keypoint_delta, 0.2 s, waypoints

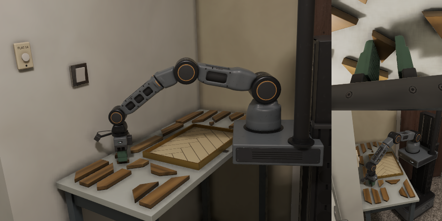R -226 577 1369, 0 100 0, -10 0 100, 26. Base. Camera 602, -2 27 96, 100 7 0

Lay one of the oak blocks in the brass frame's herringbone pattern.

R500497500499499510501499490 B500500500
